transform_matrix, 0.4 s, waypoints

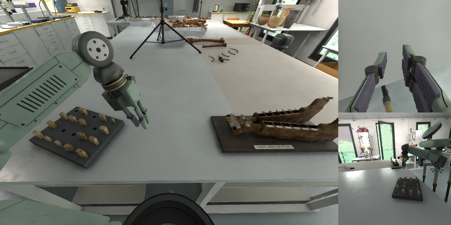R 540 97 128, 1 -28 -96, -17 -95 28, 26. Base. Head -1 43. Camera 239 -1 451, 73 -1 -68, -1 -100 0
matrix: 0.985 -0.170 0.006 0.540 -0.161 -0.946 -0.282 0.097 0.053 0.277 -0.959 0.128; gripper: 0.026
base: 0.000 0.000 0.000
head: -0.009 0.750

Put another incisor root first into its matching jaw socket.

matrix: 0.967 -0.255 0.003 0.533 -0.251 -0.955 -0.158 0.249 0.044 0.152 -0.987 0.122
